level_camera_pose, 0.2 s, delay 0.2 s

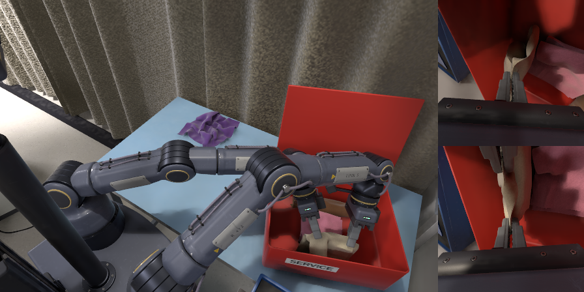R 369 747 353, -13 87 -48, 21 50 84, 4. L 280 743 375, 34 77 -55, 23 50 84, 3. Base. Camera 868, 0 72 70, 100 0 0
R592687338487587452521550584004 L570686344534577445523550584003 B500500500

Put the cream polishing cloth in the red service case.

R593689344488587453521548585002 L571689349534578447523548585001
